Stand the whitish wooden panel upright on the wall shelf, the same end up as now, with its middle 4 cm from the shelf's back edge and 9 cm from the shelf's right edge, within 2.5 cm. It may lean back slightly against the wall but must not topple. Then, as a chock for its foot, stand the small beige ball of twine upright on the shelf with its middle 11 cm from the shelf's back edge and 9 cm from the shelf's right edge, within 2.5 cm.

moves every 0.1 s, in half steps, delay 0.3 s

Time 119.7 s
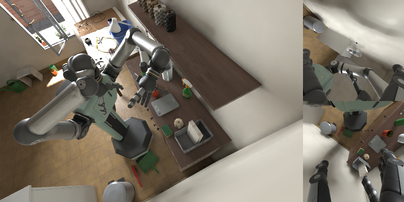C560 R427638335499600500534500594126t500425645i523574647m500574647r477574647e367607287 L459636312448536423502410456126t500601626i523399630m500399630r477399630e450625435

L493592446470454470500e524524496
R498500499 L492596452476454467500e525522470
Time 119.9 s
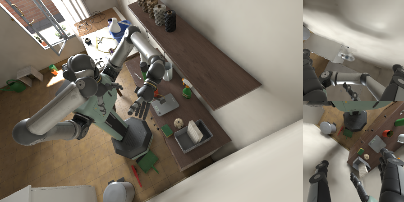C560 R427638335500600500534500594126t500425645i523574647m500574647r477574647e367607287 L458642303459523412504404474126t500601626i523399630m500399630r477399630e450625438

L494602457481454465500e532532451
L494604462487454463500
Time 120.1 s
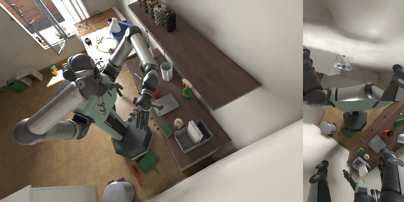C560 R427638335500600500533500594126t500425645i523574647m500574647r477574647e367607287 L457652296476513404498401487126t500601626i523399630m500399630r477399630e453628437

L498604471491454463500
L506604478498454462500e516532397
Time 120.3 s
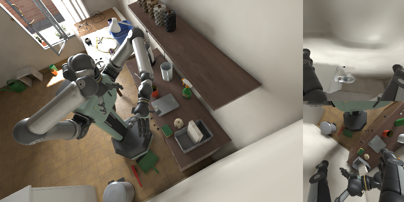C560 R427638335499600500534500594126t500425645i523574647m500574647r477574647e367607287 L458662291494507400486401494126t500601626i523399630m500399630r477399630e456631432

L513606486505454462500e506532390
L520602496508454464500
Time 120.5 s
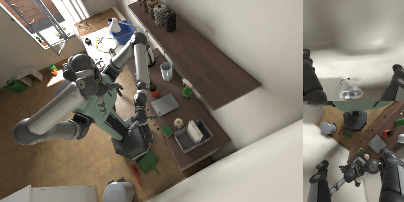C560 R427638334499600500533500594126t500425645i523574647m500574647r477574647e367607287 L458673287511502401473404495126t500601626i523399630m500399630r477399630e459635423

L529602505515452467500
L538594514520452472500
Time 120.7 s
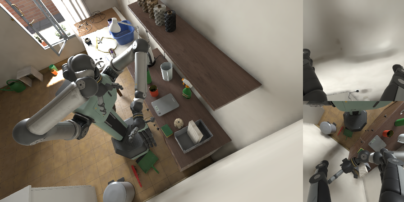C560 R427638334500600500534500594126t500425645i523574647m500574647r477574647e367607287 L460685285528499404461409489126t500601626i523399630m500399630r477399630e460638411

L547588522525452476500
L556578531529452481500
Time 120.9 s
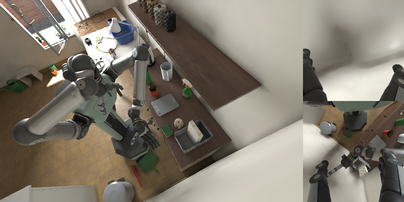C560 R427638334500600500534500594126t500425645i523574647m500574647r477574647e367607287 L463697284544498410451415478126t500601626i523399630m500399630r477399630e460643401

L566570538532452484500
L571566542533452487500
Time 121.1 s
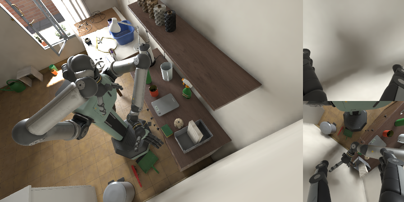C560 R427638334500600501534500594126t500425645i523574647m500574647r477574647e367607287 L467707286559500419448423462126t500601626i523399630m500399630r477399630e466656398

L572560545536452488500
L569550546536454490500
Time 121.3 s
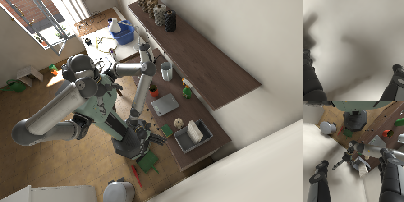C560 R427638334500600501534500594126t500425645i523574647m500574647r477574647e367607287 L474715289573504431451432445126t500601626i523399630m500399630r477399630e472675400

L569544546535454492500
L571540547537454493500
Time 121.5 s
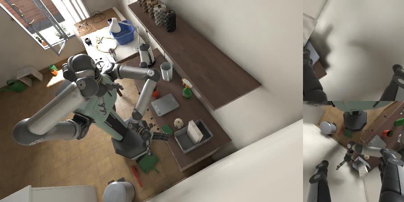C560 R427639334499600500534500594126t500425645i523574647m500574647r477574647e367607287 L483722294584508446460443428126t500601626i523399630m500399630r477399630e473691401

L571536547537454496500
L569530546537456496500
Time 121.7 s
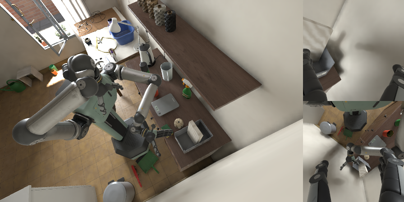C560 R427638334500600500534500594126t500425645i523574647m500574647r477574647e367607287 L491727300592511463472455415126t500601626i523399630m500399630r477399630e471702400

L565526544537460497500
L557520538531464499500
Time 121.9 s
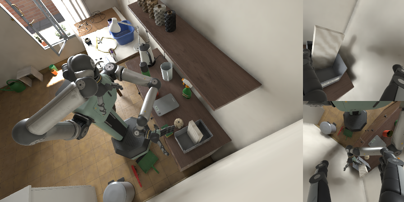C560 R427638334500600500534500594126t500425645i523574647m500574647r477574647e367607287 L499732305597513482487469406126t500601626i523399630m500399630r477399630e469709398

L543514531524472500500
L525506521515482501500
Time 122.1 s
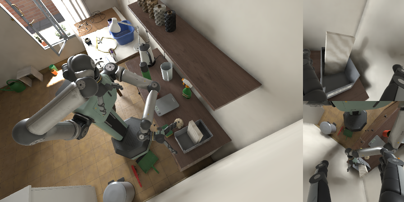C560 R427639334500600500533500594126t500425645i523574647m500574647r477574647e367607287 L507735310599513500502483402126t500601626i523399630m500399630r477399630e467713395

L513502510509490500500
hold
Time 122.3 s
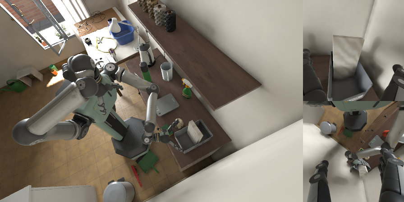C560 R427638334500600500534500594126t500425645i523574647m500574647r477574647e367607287 L514738314598512515515494401126t500601626i523399630m500399630r477399630e465714392

hold
hold
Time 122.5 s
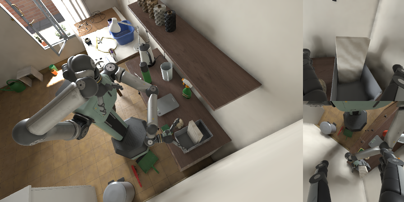C560 R427638334500600500534500594126t500425645i523574647m500574647r477574647e367607287 L516738316597512521521500402126t500601626i523399630m500399630r477399630e464715391

hold
hold
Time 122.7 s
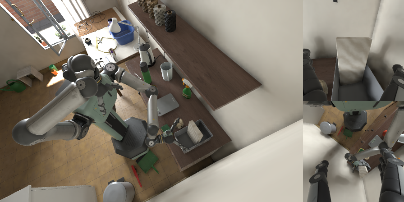C560 R427638334500600500534500594126t500425645i523574647m500574647r477574647e367607287 L516739316597511521522500402126t500601626i523399630m500399630r477399630e464715391

L498496504
hold
L498496504
hold
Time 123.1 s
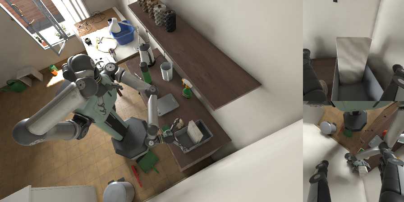C560 R427638334500600501534500594126t500425645i523574647m500574647r477574647e367607287 L516738316597511521521500402126t500601626i523399630m500399630r477399630e464715391

hold
hold
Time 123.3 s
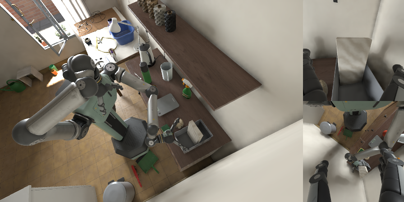C560 R427638334500600501534500594126t500425645i523574647m500574647r477574647e367607287 L516738316597511521521500402126t500601626i523399630m500399630r477399630e464715391

L516508503500492500500t500497503i500503501m500503501r500503501
L536518504500484500500t500493506i500507503m500507503r500507503
L542520504500482500500t500490509i500510506m500510506r500510506
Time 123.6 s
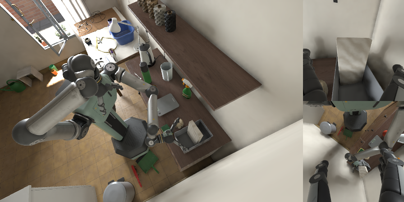C560 R427638334500600501534500594126t500425645i523574647m500574647r477574647e367607287 L516738316597511521521500402126t500601626i523399630m500399630r477399630e464715391

L539518505497482501500t500488510i500511507m500511507r500511507
L538512509497484501500t500488509i500511508m500511508r500511508
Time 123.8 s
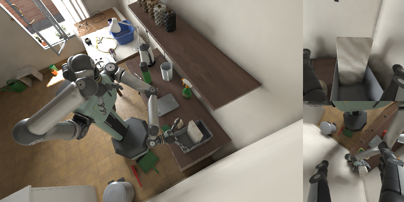C560 R427638334500600500533500594126t500425645i523574647m500574647r477574647e367607287 L520740317596511527527500404126t500599628i523402632m500402632r477402632e462714388

L536508513500486500500t500488508i500510507m500510507r500510507
L533506515500488500500t500488508i500511507m500511507r500511507
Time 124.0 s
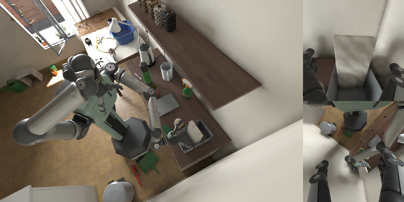C560 R427639334500600500534500594126t500425645i523574647m500574647r477574647e367607287 L525743317593512534534500406126t500593633i523408635m500408635r477408635e460714383

L526504515499490502500t500488507i500511507m500511507r500511507
L514502509499494502500t500489505i500512505m500512505r500512505
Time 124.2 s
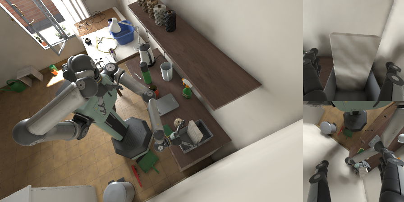C560 R427638334500600500534500594126t500425645i523574647m500574647r477574647e367607287 L529744318591512539539500408126t500587638i523414640m500414640r477414640e458713380

Lt500489503i500512503m500512503r500512503
Li500512501m500512501r500512501
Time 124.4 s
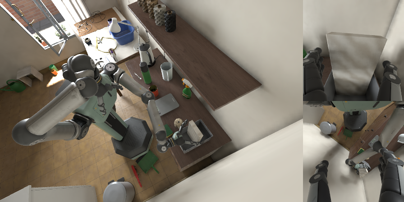C560 R427638334500600500534500594126t500425645i523574647m500574647r477574647e367607287 L532744320590512543543500410126t500581642i523420644m500420644r477420644e456712377

L498498504i500507500m500507500r500507500
Li500505500m500505500r500505500
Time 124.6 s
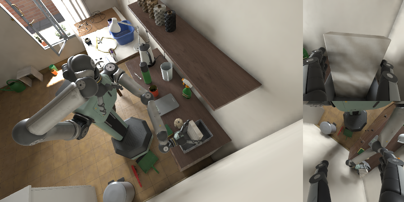C560 R427639334500600500534500594126t500425645i523574647m500574647r477574647e367607287 L533745320589512544544500410126t500574645i523428647m500428647r477428647e456712377

Lt500507498i500501500m500501500r500501500
Lt500497503i500505502m500505502r500505502
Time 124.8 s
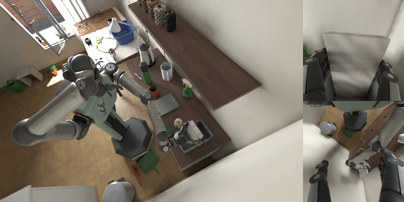C560 R427638334500600501534500594126t500425645i523574647m500574647r477574647e367607287 L533745320589512544544500410119t500571645i523435647m500435647r477435647e456712377

Lt500484505i500510502m500510502r500510502
Lt500475507i500514503m500514503r500514503
Lr500514502
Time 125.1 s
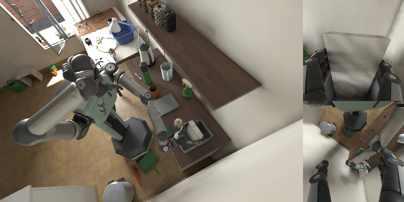C560 R427638334500600500534500594126t500425645i523574647m500574647r477574647e367607287 L533745320589512544544500410121t500575644i523436647m500436647r477435647e456712377

Lt500474506i500518501m500518501r500518501
hold
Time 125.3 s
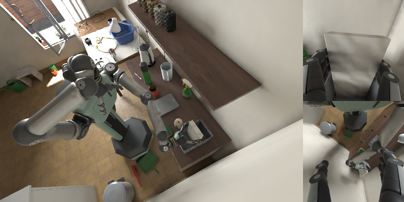C560 R427638334500600501534500594126t500425645i523574647m500574647r477574647e367607287 L533745320589512544544500410116t500571646i523437647m500437647r477437647e456712377

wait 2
R498498504
R498494504 L499492502
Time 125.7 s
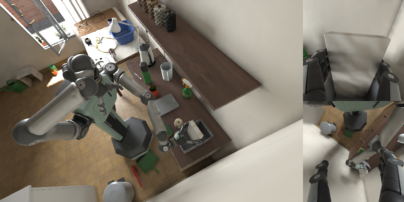C560 R427638334500600501534500594126t500425645i523574647m500574647r477574647e367607287 L533745320589512544544500410116t500572646i523438647m500438647r477438647e456712377

R498484504e504488500 L498484504e500488500
R496474503e504474500 L498470504e500474500
R496462505e504462502 L496460503e497462496
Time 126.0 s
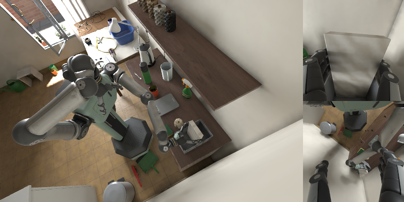C560 R427638334500600500533500594126t500425645i523574647m500574647r477574647e367607287 L533744320589513543544500410116t500572646i523438647m500438647r477438647e456712377

R496454505e504460500 L496450505e499458497
R496448505e508462497 L496444505e501454498
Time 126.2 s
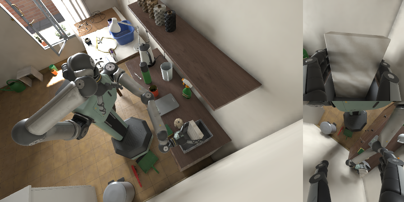C560 R427635334499600501534500594126t500425645i523574647m500574647r477574647e367604287 L533742320589513543544500410116t500572646i523438647m500438647r477438647e456710377

R498452504e508462497 L498448504e501456498
R499454502e507460499 L498450504e499456497
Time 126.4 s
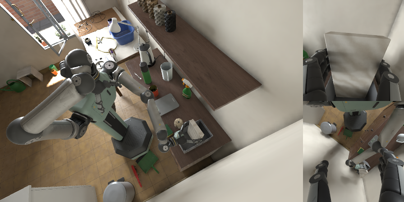C560 R427630334500600501533500594126t500425645i523574647m500574647r477574647e367600287 L533737320589513543544500410116t500572646i523438647m500438647r477438647e457705378

R498456504e506460501 L498454504e497456496
R497460505e505460503 L498458504e495460496
